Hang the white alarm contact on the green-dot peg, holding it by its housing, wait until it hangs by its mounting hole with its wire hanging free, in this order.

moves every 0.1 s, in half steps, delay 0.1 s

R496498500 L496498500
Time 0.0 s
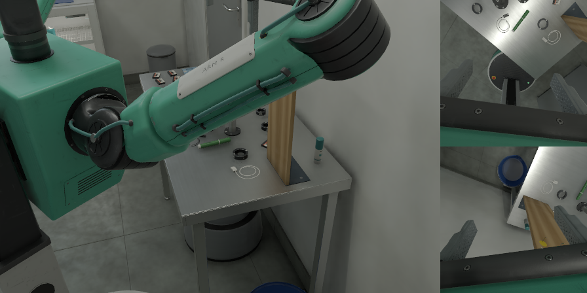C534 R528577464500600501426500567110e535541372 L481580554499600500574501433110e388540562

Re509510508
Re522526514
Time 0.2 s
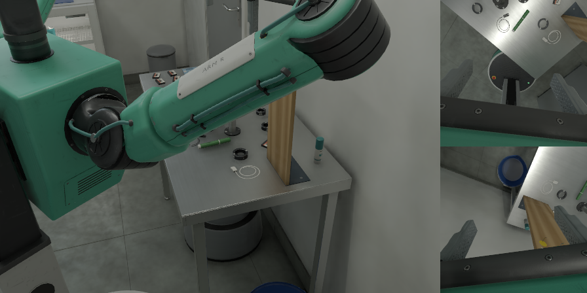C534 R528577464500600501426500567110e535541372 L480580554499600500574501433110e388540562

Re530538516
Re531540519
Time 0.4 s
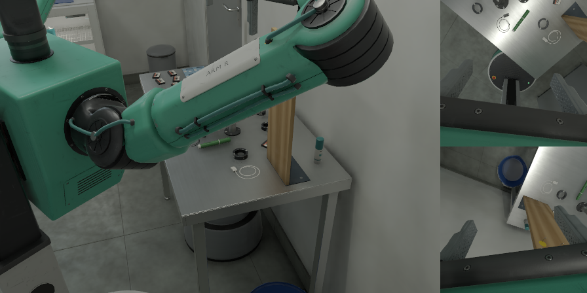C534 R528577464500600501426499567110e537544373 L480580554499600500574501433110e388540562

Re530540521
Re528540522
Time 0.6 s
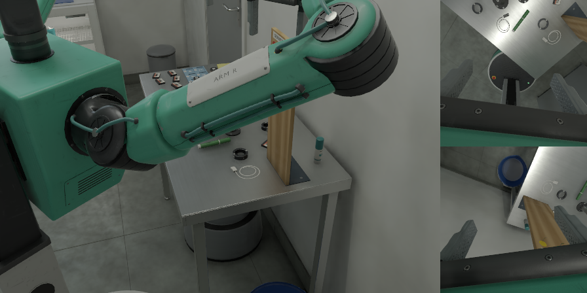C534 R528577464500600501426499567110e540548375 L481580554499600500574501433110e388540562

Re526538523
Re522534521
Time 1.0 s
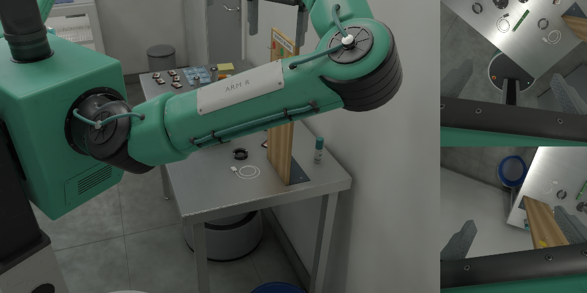C534 R528577464500600501426499567110e545556378 L480580554499600500574501433110e388540562

hold
hold
hold
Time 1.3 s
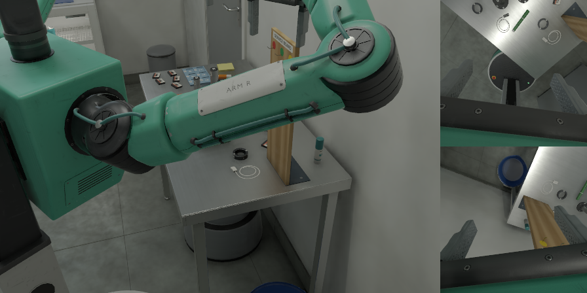C534 R528577464500600501426499567110e546557379 L481580554499600500574501433110e388540562

R488508511500506500460
R480522525500514500460
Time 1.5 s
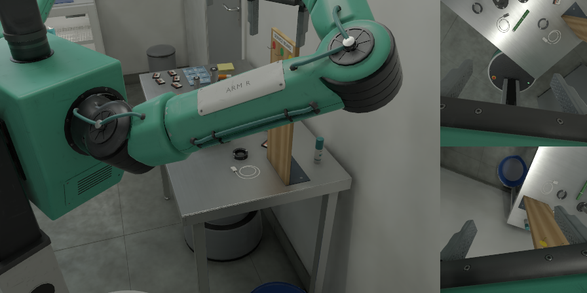C534 R528577464500600501426499567110e546557379 L480580554499600500574501433110e388540562

R473540540499526497460
R470556548499540497500
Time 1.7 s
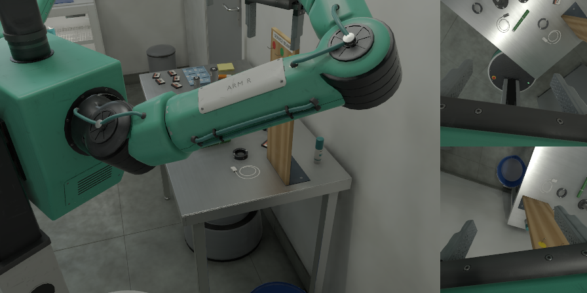C534 R526580467500600501431499572110e546556380 L481580554499600500574501433110e388540562

R467572553500552500500
R468582555502558501500e505498545
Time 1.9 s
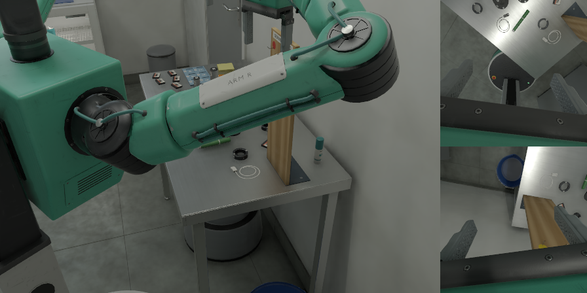C534 R524585471501600500440500580110e547556385 L480580554499600500574501433110e388540562

R468592555503560499460e503496552
R469596558501560498460e505500560
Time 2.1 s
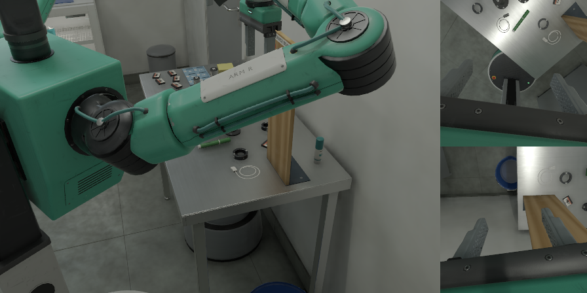C534 R520597479500600500463500593065e547556389 L480580555499600500574501433110e388540562

R469600558501558498500e506506570
R470602559503558499500e506514574
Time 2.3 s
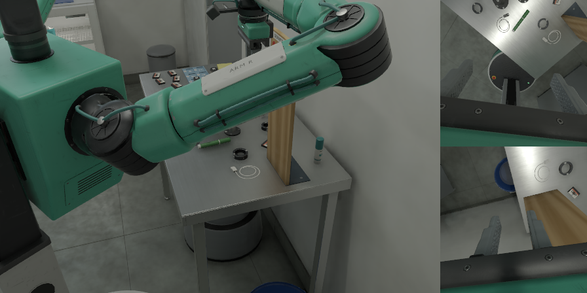C534 R517605483501600500479500598037e547555395 L480580554499600500574501433110e388540562

R473604559503558499500e506518574
R475606555502558501500e502518577
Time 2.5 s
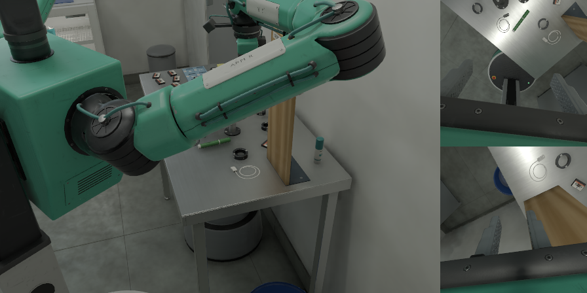C534 R514616490501600500501500600036e548556403 L480580555499600500574501433110e388540562

R477606552502558501500
R478608550501558498500
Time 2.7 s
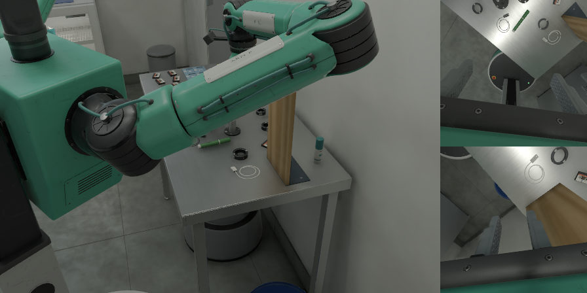C534 R511630497500600499528501596036e548558411 L480580555499600500574501433110e388540562

R480610547501558498500
R483612546503560499500e494540578
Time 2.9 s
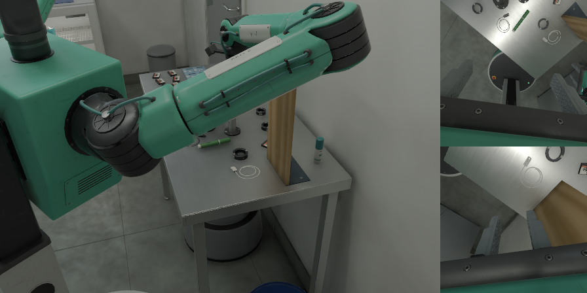C534 R509642503501600499547501588036e548561420 L480580555499600500574501433110e388540562

R485612543503562499500e491542575
R487612536503560499500e492552570
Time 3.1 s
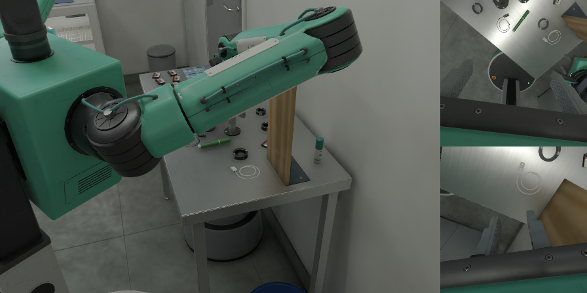C534 R507654508500600499566501575036e547565428 L480580555499600500574501433110e388540562

R491614530503552499500e491558563
R494616525501542498500
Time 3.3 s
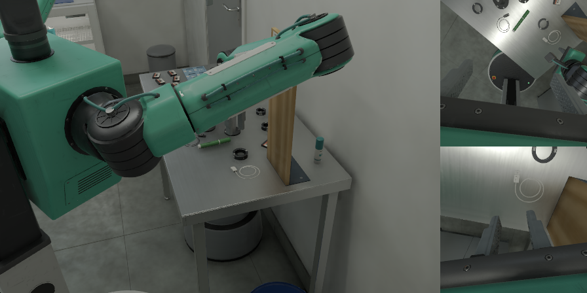C534 R506667511500600499581501559036e546570435 L480580555499600500574501433110e388540562

R497604517501528498500
R496590510503514499500 L499498497
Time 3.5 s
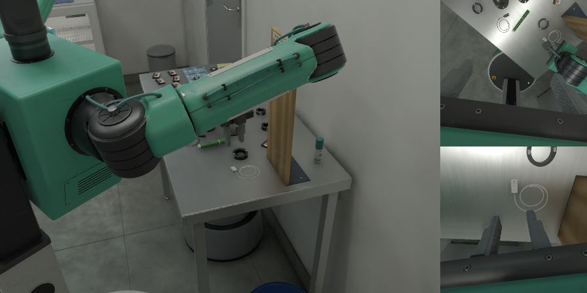C534 R505679514500600499588501547036e545576442 L480580555499600500574501433110e388540562

R500568504
R499552502
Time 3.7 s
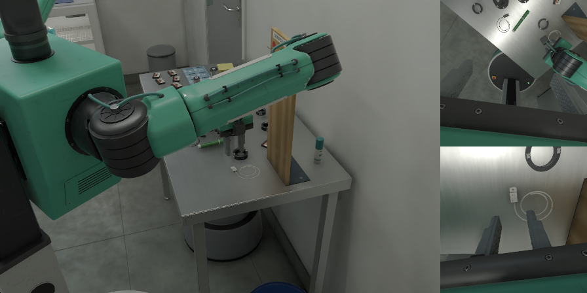C534 R505688515500600500590500544036e545582445 L480580555499600500574501433110e388540562

R500530500501500498500
R498516499
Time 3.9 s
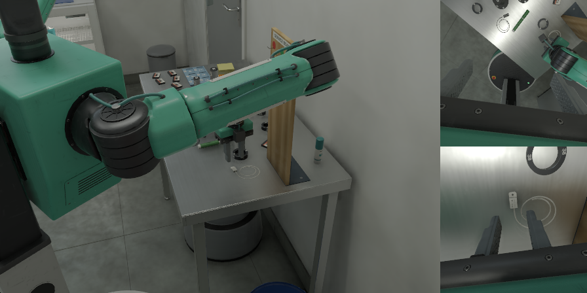C534 R505693515500600500590500544036e544586447 L480580554499600500574501433110e388540562

R498506499
hold
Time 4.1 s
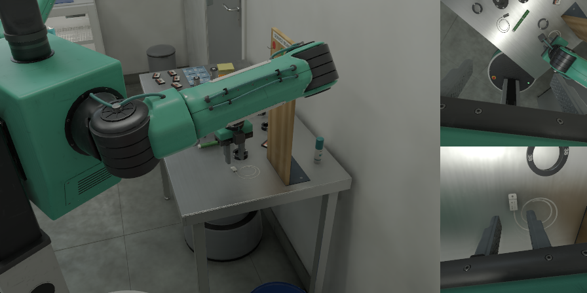C534 R505694515500600500590500544036e544588447 L480580555499600500574501433110e388540562

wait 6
R498500499500502500489
R498504499500504500500
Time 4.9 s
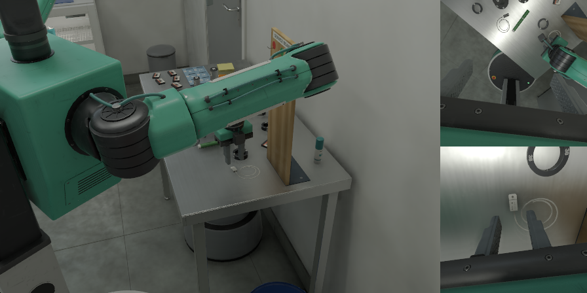C534 R505695515501600500590500544036e544588447 L480580555499600500574500433110e388540562

R497508501500504500500
R497510501500504500500
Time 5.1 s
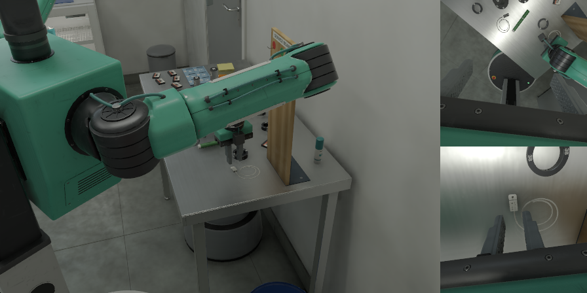C534 R505695515500600500590500543025e544588448 L480580555499600500574501433110e388540562

R497510501500504500500
R497508501500504500500
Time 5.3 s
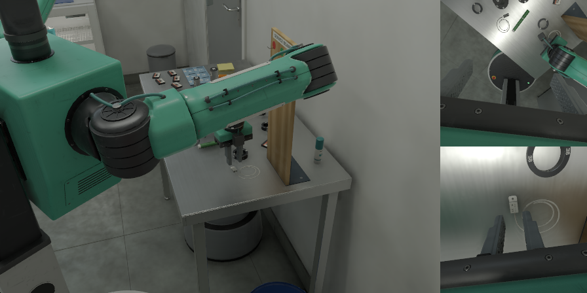C534 R505696516500600500591500542025e544589448 L480580555499600500574501433110e388540562

R497508501500504500500
R497510501500504500500
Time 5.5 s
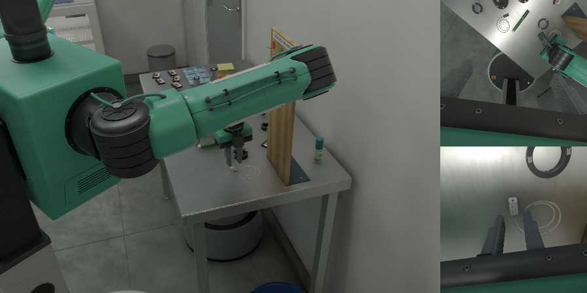C534 R505697516500600500591500540025e544590449 L480580555499600500574501433110e388540562

R500510500500504500500e496504507
R500510500502506501500 Le504502500
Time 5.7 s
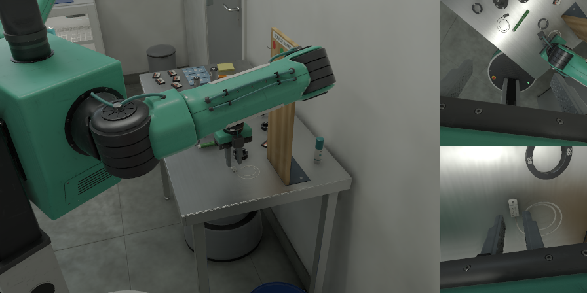C534 R504699516500600499592500539025e543591449 L480580555499600500574501433110e388540562

R497508501
R497508501500502500500
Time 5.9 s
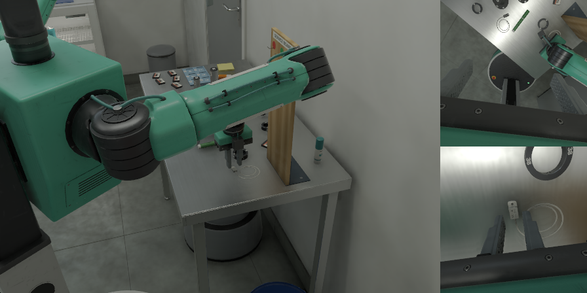C534 R505700516500600500593500537025e543591450 L480580555499600500574500433110e388540562

R498510499
R500508500
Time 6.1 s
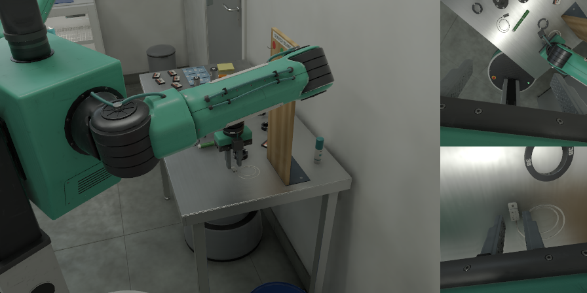C534 R504701516500600500593500536025e543591451 L480580554499600500574501433110e388540562

R498508499
R498508496
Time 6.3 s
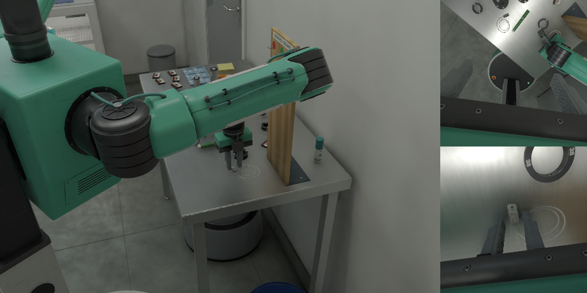C534 R505702517500600500593501536025e543592451 L480580555499600500574500433110e388540562

R499508497
R499508497
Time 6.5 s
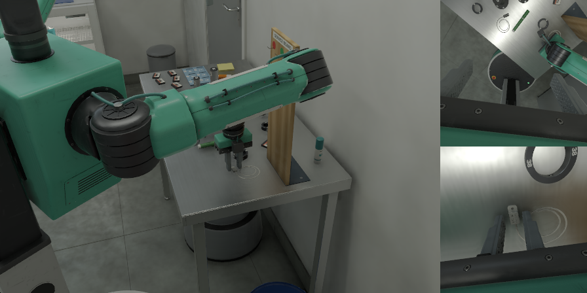C534 R504703516500600500593501536025e543593451 L480580555499600500574500433110e388540562

R498508499
R498508499
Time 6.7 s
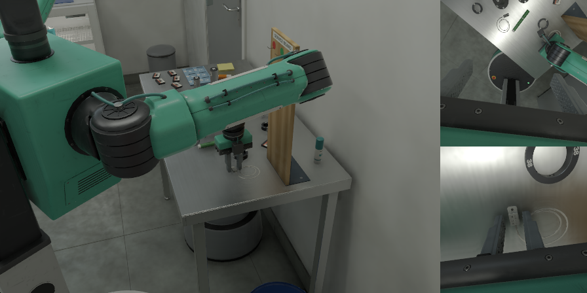C534 R504704516500600500593501536025e543594451 L480580555499600500574501433110e388540562

R498508499
R498498499
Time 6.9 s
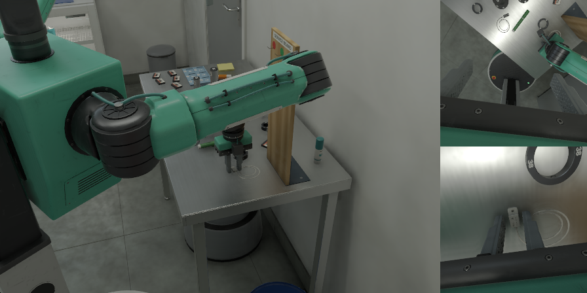C534 R504705516500600500593501536025e542594451 L480580555499600500574501433110e388540562

hold
hold
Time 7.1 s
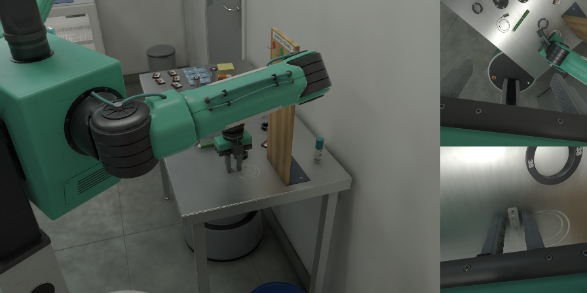C534 R504705516500600500593500536025e542594452 L480580554499600500574501433110e388540562

hold
hold
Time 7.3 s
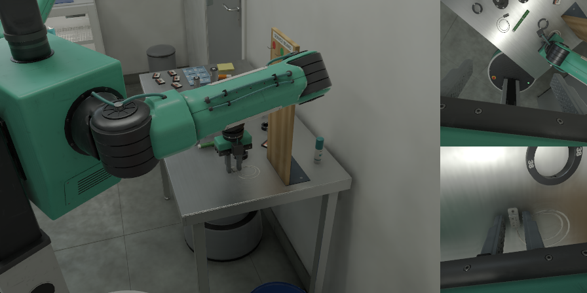C534 R504705516500600500593500536025e542594452 L480580555499600500574500433110e388540562

hold
R501500498500500500475
hold
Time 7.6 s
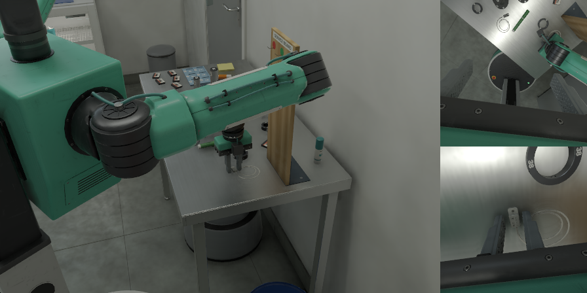C534 R504705516500600500593500536025e542594451 L480580555499600500574501433110e388540562

hold
hold
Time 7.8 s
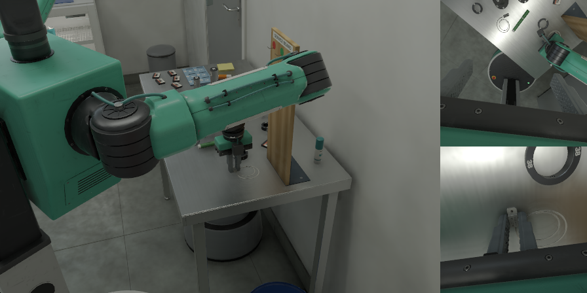C534 R505705516500600500593500536014e542594451 L480580555499600500574501433110e388540562

hold
hold
R497482498
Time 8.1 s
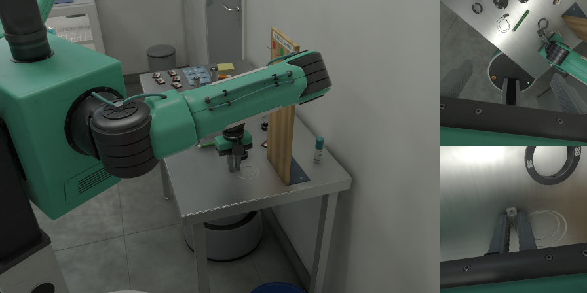C534 R505705516500600500593500536012e542594451 L480580555499600500574500433110e388540562

R498462499
R500438500500502500500
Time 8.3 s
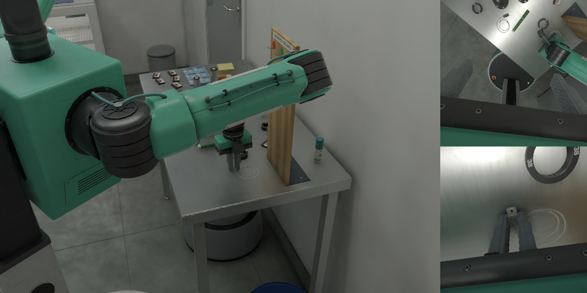C534 R504703516500600500593500536012e543593451 L480580555499600500574500433110e388540562

R499420502502508501500
R502402501504518500500
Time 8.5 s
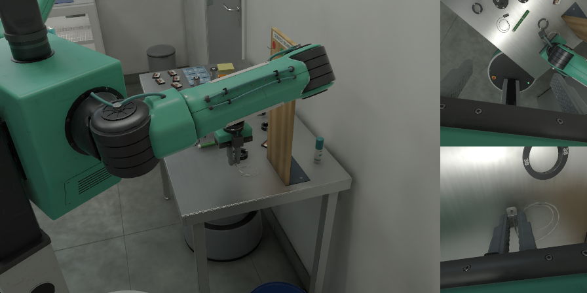C534 R505696517500600500594500535012e543590450 L480580555499600500574500433110e388540562

R503390502506530501500e507434466
R507386500512542503500
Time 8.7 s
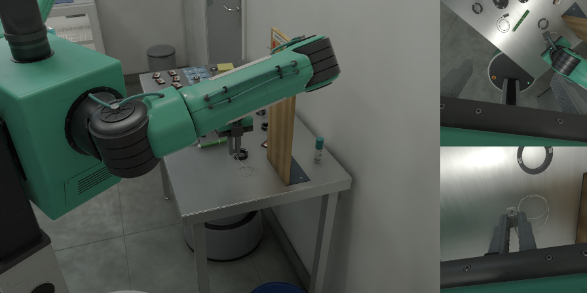C534 R505685517499600502596500527012e544584446 L480580555499600500574500433110e388540562

R507390497520548503500
R510392495525550501500
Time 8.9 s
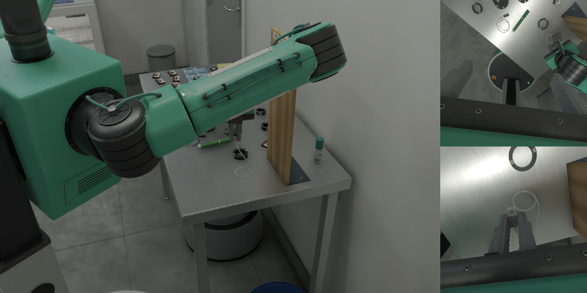C534 R506673517499600507599500510012e545576441 L480580555499600500574500433110e388540562

R511392493527550498500
R514388490529550495500e497432437
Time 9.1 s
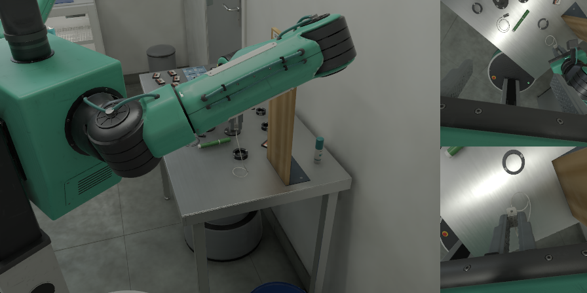C534 R507661517501599517600500492012e547570434 L480580555499600500574500433110e388540562

R517386487529550492500
R518386486527550491500
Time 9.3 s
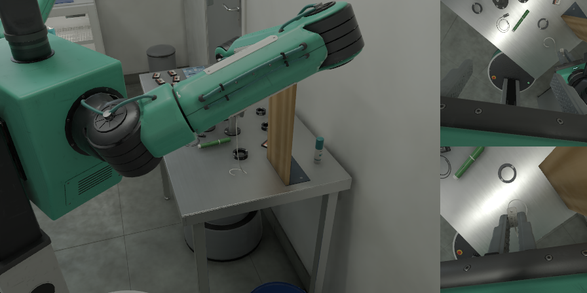C534 R509649515507596527596500474012e547562426 L481580554499600500574501433110e388540562

R518386486526550488500
R517390484524550484500e473436467
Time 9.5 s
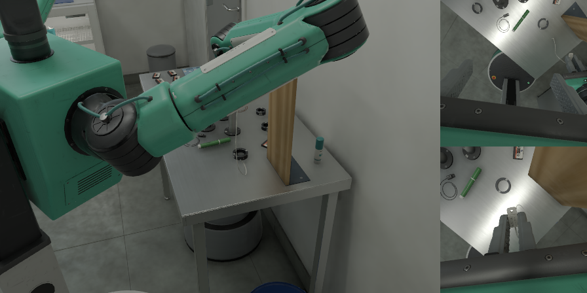C534 R511637514516593534590501456012e546556419 L480580554499600500574500433110e388540562

R518392483523550481500e467434477
R517400484522550480500e464438489
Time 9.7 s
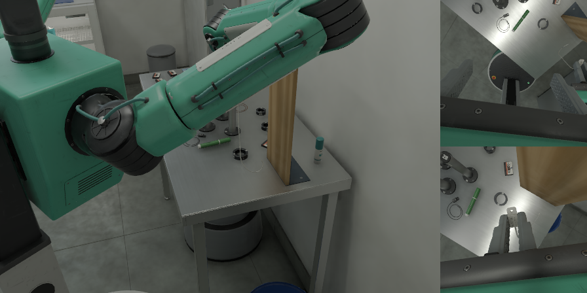C534 R513625512528588538580500440012e543549415 L481580554499600500574501433110e388540562

R518408486520550479500e458440502
R517420487518550476500
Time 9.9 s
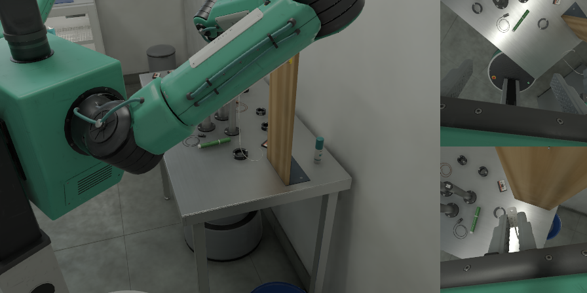C534 R515617511538584539571501430012e539542413 L480580554499600500574501433110e388540562

R518430490516550475500
R519444493512544477500
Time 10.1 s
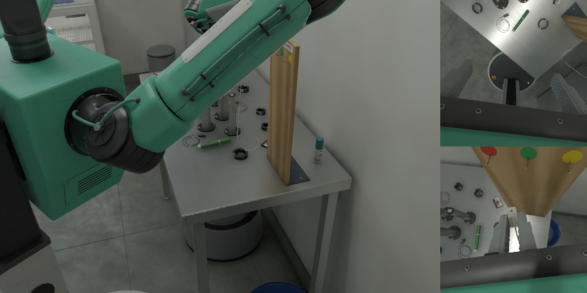C534 R517609509551578536557501418012e535536414 L480580554499600500574501433110e388540562

R519458495508536479500
R523470498505526484500
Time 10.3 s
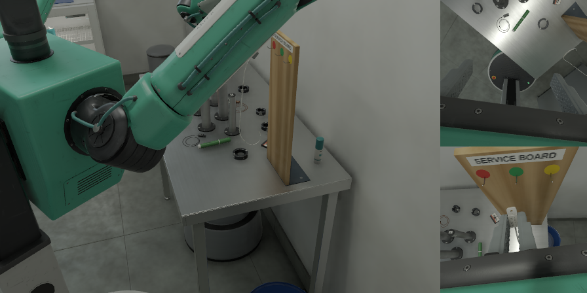C534 R520602509566570529540500408012e530531417 L480580555499600500574501433110e388540562

R526482500505516489500
R523492500501508494500
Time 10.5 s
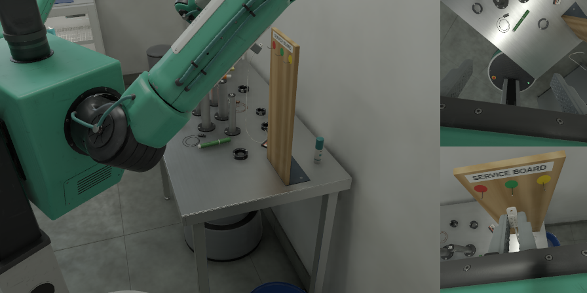C534 R523599509571566524532500405012e527529420 L480580555499600500574500433110e388540562

R516498501
hold
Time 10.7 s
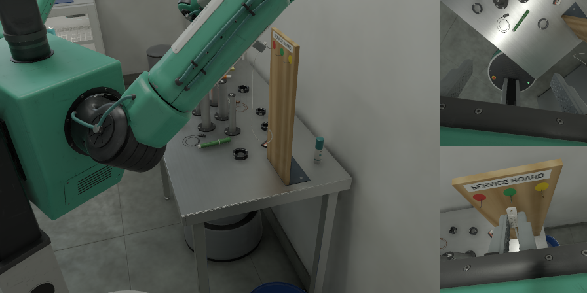C534 R525599509573564523530500404012e527529420 L480580555499600500574501433110e388540562

hold
hold
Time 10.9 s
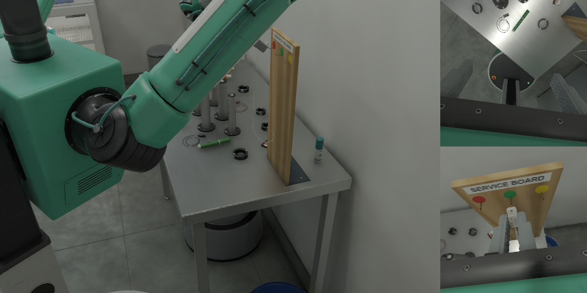C534 R526599509573564523530500404012e527529420 L481580555499600500574501433110e388540562

hold
hold
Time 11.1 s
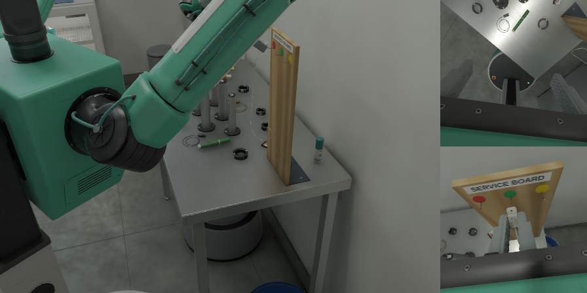C534 R526599509573564523530500405012e527529420 L480580555499600500574501433110e388540562

hold
R504508500
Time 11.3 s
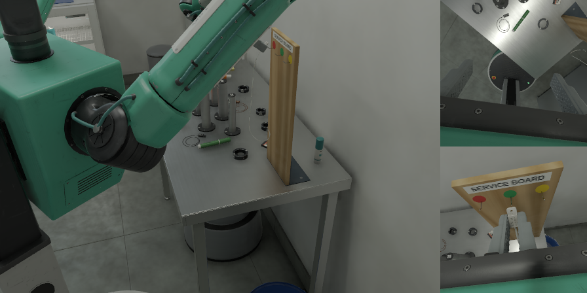C534 R526599509573564523530500405012e527529420 L480580555499600500574501433110e388540562

R510518504500502500500e503508514
R512524507e503508518
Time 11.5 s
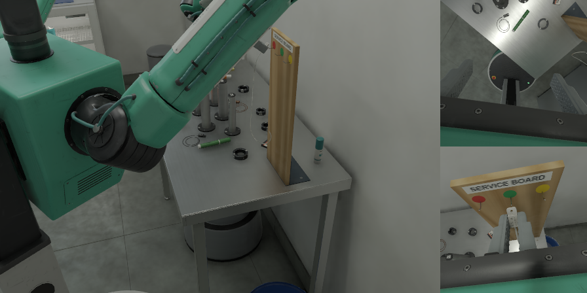C534 R526599510573564523530500405012e528530421 L480580555499600500574500433110e388540562

R510522506
R511518505
